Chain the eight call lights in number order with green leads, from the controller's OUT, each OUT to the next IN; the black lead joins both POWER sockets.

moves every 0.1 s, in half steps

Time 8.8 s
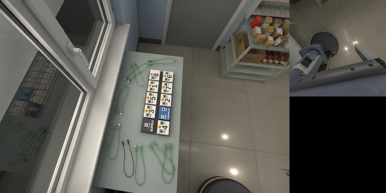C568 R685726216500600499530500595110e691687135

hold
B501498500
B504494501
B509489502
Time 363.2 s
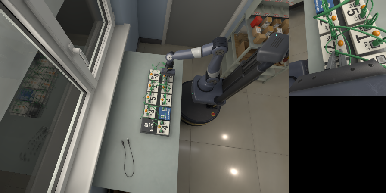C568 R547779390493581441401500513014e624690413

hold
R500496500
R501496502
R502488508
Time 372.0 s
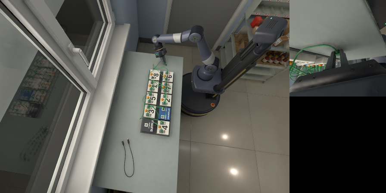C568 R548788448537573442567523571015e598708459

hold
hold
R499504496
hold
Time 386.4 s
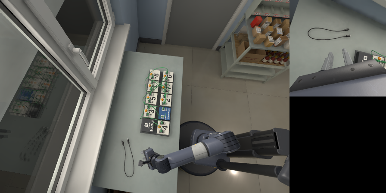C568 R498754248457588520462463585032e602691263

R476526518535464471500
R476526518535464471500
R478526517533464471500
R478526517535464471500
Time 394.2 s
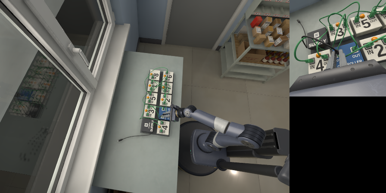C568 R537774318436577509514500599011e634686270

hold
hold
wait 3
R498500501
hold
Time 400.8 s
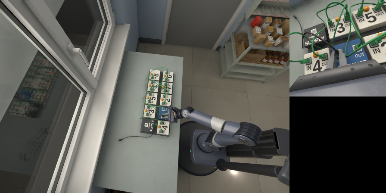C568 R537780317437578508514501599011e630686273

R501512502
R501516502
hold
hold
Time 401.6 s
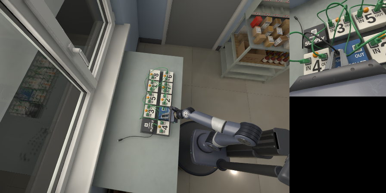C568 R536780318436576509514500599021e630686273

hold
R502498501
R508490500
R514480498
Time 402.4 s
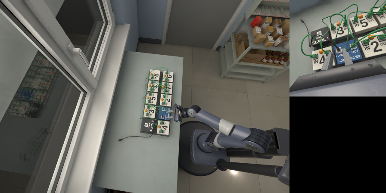C568 R543766317436577509514500599031e641687264

R514398498
R506416498
R500442500
R498464501
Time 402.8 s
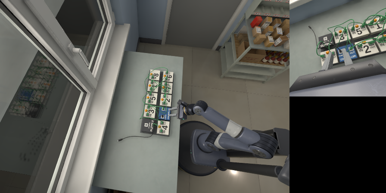C568 R545747316437577509514500599031e646689259

R499484502
hold
hold
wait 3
R500502500
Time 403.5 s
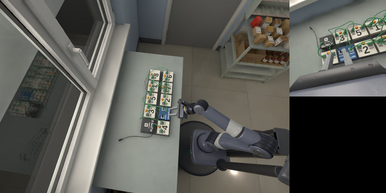C568 R544745317437577509514500599031e647689259

hold
hold
hold
R491498497
R478494490498502499500
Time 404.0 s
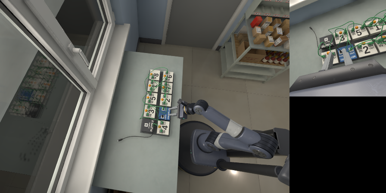C568 R544745316437577509514500599031e646688259

R459492481491506498500
R446490473487512498500
R436490467477522499500
R433492466468530497500
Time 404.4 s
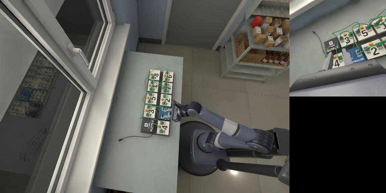C568 R533743311439579507523510597031e642687266

R434494470461536495500
R439494472459540496500
R443496471457542496500
R443498471457542496500
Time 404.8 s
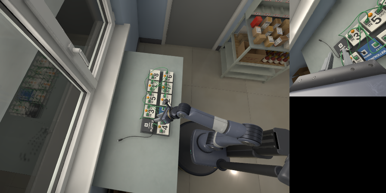C568 R519742304443582500551535579031e631686272

R444500473457542496500
R444502473457542494500
R443504471457540494500
R443504471457540496500
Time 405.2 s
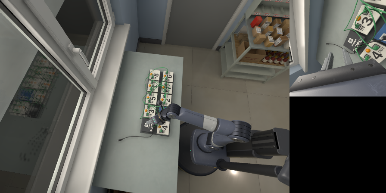C568 R507743298445583491572552545031e619687276

R444506473457542496500
R446508473457542496500
R446512473457542496500
R446514473455542497500
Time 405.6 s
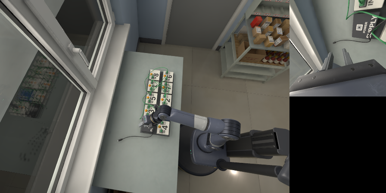C568 R495745292444581483582557502031e608689279

R448518474457542496500
R449520476457540496500
R451526475457540494500
R451530477457542494500
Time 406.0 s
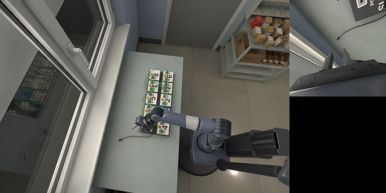C568 R483750286441577475578547460031e599692281

R454536478457542496500
R458540479457542496500
R461544481457542496500
R463548480459540496500
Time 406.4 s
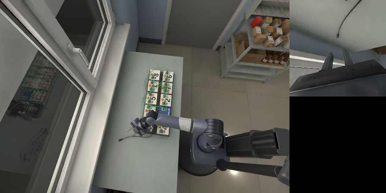C568 R473758281435570471561526425031e591695281

R461564481459540496500
R458576479463536496500
R461580481474526497500
R469572486487512500500
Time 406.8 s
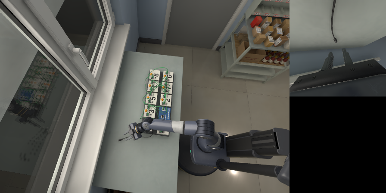C568 R464774277430565471539502408031e582701281

R479552492496504499500
R488530495
R497510497
hold
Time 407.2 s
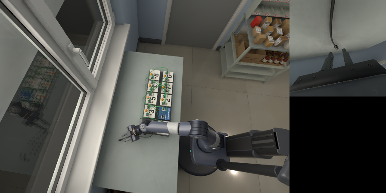C568 R461782275429565471538500407031e576705281

hold
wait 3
R504496501
hold
hold
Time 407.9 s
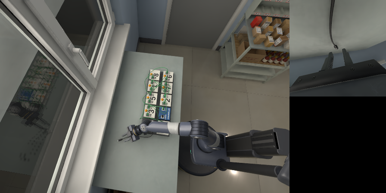C568 R461782275429565471538500407031e577704281

hold
R494500500
R485502500
R479508498500502500500
R475512495
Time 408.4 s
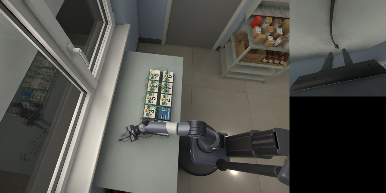C568 R458783275429565471537500407031e574706281

R477516494
R479520494
R486518494
R493516496
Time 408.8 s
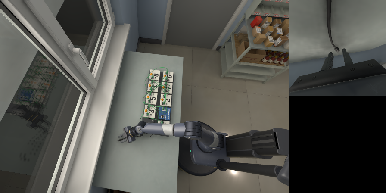C568 R454787274429565472537500407031e570710281

R498512499
R500508500
hold
hold
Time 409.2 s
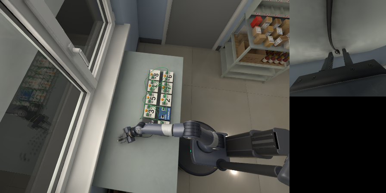C568 R453789273429565472537500407031e568711281

R502500499500500500468
hold
hold
R501500502
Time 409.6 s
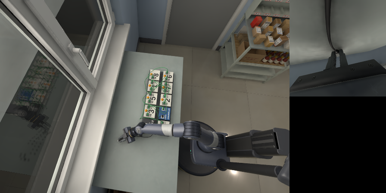C568 R453789273429565472537500407012e568711281

hold
hold
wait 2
R502488501
R503474503
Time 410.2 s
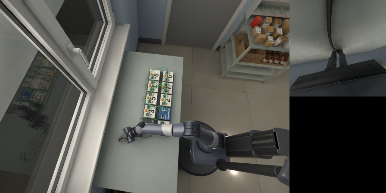C568 R453789273429565472537500407011e569711281

R507450504502498499500
R514430506506494498500
R522416510519486492500
R527414515531476486500
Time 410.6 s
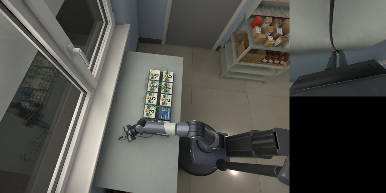C568 R456775275432568472542505409011e574706281

R530422516539470484500
R530434518543466483500
R532444517544466480500
R535446519544466480500
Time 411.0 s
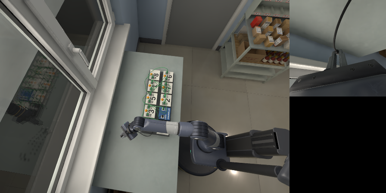C568 R462760278448583482564524427011e576705279

R540450521545466482500
R544456522543466483500
R549462523542468481500
R550470527542468481500
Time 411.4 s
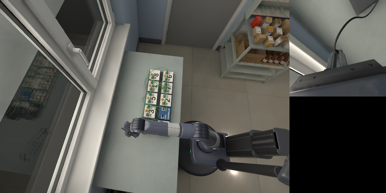C568 R471751283463593500583533456011e577704277

R553478530544466480500
R557486531544466480500
R560492532545466482500
R560496532543468483500
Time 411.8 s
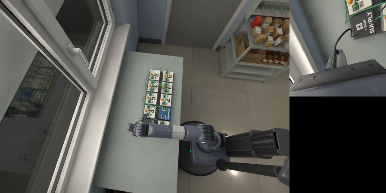C568 R483747290473593523595530490011e583700274

R557502531542468481500
R558508533544466480500
R557518531544466480500
R557532529543468483500
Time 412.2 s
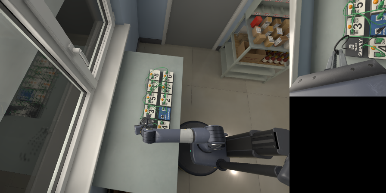C568 R495750297476586546596514523011e593694272

R547560525535474485500
R538584522528480487500
R522586512515490493500
R512578505
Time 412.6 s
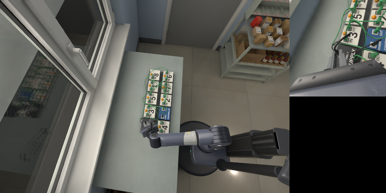C568 R503765301475577559592500539011e597693271

R505554503
R502534501
R502514499
hold
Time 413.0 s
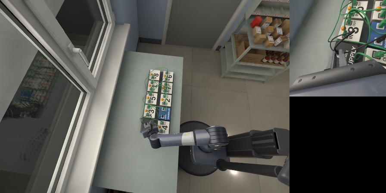C568 R503774302475577559592500539011e595694271

hold
hold
R500498494502500501500
R500498485
R502500480
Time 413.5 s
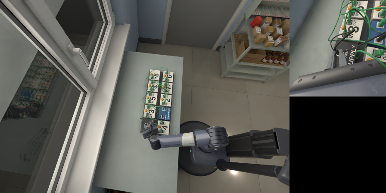C568 R503774300475576560592500539011e594694270

R504502480
R504508486
R504512493
R504510505
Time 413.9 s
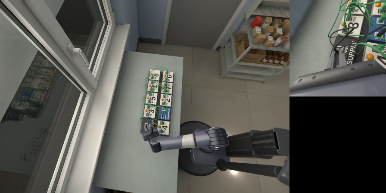C568 R504776297475576560592500539011e594694269

R504506513
R505502524
R505500530
R505498536
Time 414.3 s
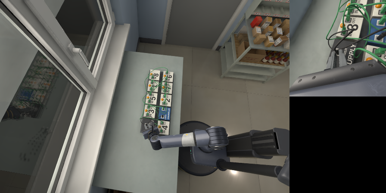C568 R505777301475576560592500539011e594694270

R505498538
R507498536
R505500532502500501500
R506498525
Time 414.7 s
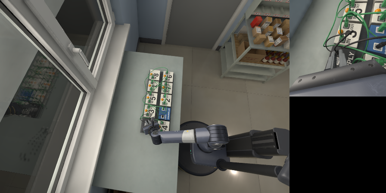C568 R506777309475575561592500539011e595693273

R503498518500500500500
R502498506
R499500496
R497500482
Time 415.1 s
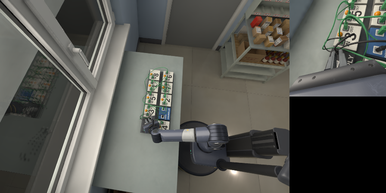C568 R506777310475575561592500539011e595693273

R496498472
R495498468
R495498470
R497498476
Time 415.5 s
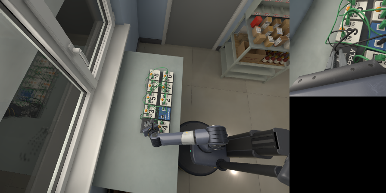C568 R504777304475575561592500539011e594694271

R497498482
R500498492
hold
hold
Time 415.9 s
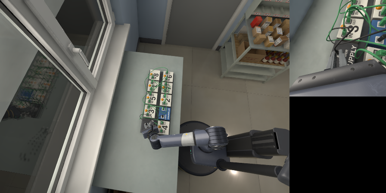C568 R504776301475575561592500539011e594694270

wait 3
R502500501498500499500
hold
R501500502
R501502502
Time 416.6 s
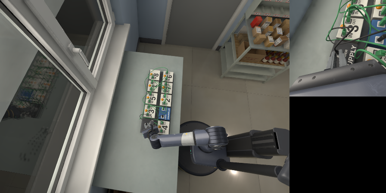C568 R504777301475576560592500539011e594694271

hold
hold
R502500499
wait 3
R501500502
R501502502
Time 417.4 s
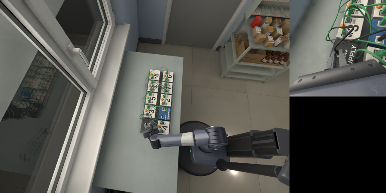C568 R504777301475576560592500539011e594694271

R501504502
R502506499
R502508499
hold
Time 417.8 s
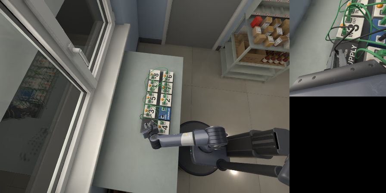C568 R504778301475576560592500539011e593694270

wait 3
R502504501
R502506499
R500506500
R498506501
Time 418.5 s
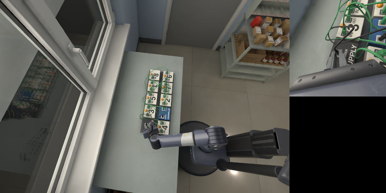C568 R504778301475576560592500539011e593694270

R501506502
R502506501
hold
hold
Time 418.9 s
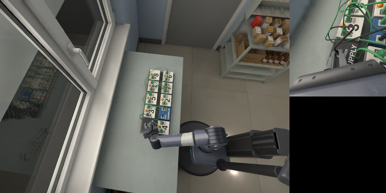C568 R504778301475576560592500539011e593694270

hold
hold
R501506504
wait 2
R504506505
R506506505
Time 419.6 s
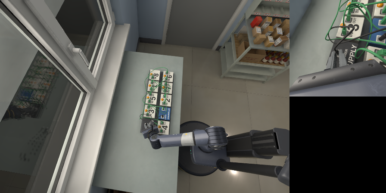C568 R504778301475576560592500539011e593694271

R505506503
hold
R504506501
R506506498
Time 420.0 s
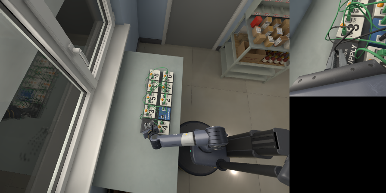C568 R504778301474576560592500539011e594694270

R504506499
hold
R501506498
R501506496
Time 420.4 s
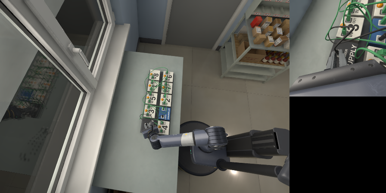C568 R504778301475575561592500539011e593694270

R499506498
R498506499
hold
R496506499
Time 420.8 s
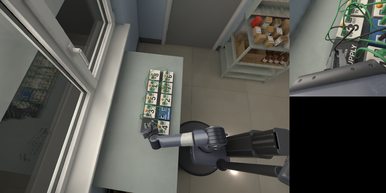C568 R504778301476576561592499538011e593694270

R494506502
hold
R497506503
R495506506
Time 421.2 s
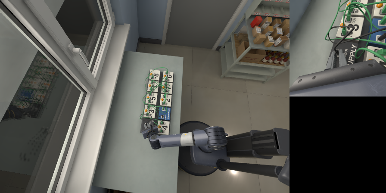C568 R504778301476576560592499538011e593694270

R496506507
R498506507
R500506508
hold
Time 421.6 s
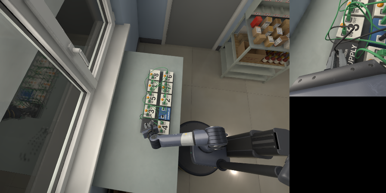C568 R504778301475576559592500539011e593694271

R501506510
R505506509
hold
R507506508
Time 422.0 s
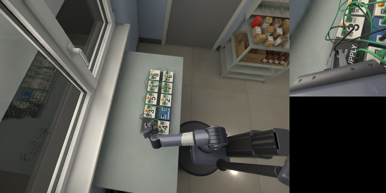C568 R504778301474576559592501539011e594694271

R508506506
hold
R509506503
R511508503
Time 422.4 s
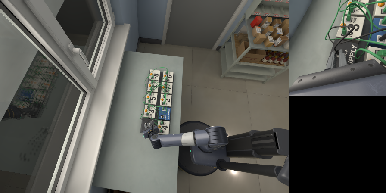C568 R504778301473576560592501540011e594694271

R511508501
R510508499
R508508498
R505508496
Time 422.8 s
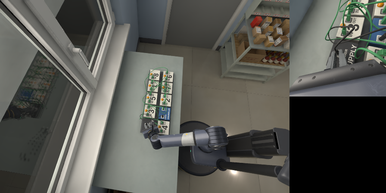C568 R504778301474575560592501539011e594694270

R501508498
R500506500
R498506501
hold
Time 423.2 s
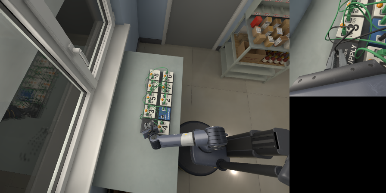C568 R504778301475576561592499539011e593694270

R499506502
R498506501
R498506499
hold
R494506500
